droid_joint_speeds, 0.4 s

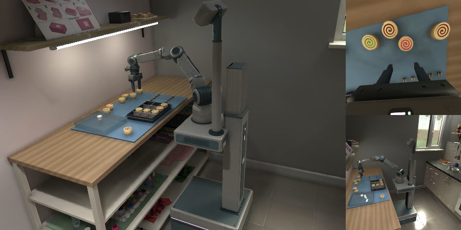R joints -137 -55 -121 70 -46 79 19, 665 -147 100, 0 0 -100, -11 -99 0, 59. Torso joints 488. Base. Camera -559 1552 781, 44 -80 -40, -89 -46 -6

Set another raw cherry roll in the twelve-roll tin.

[-0.27, -0.29, -0.08, -0.65, -0.09, 0.19, -0.20, 0.47, 0.000, 0.000, 0.000, 0.000]
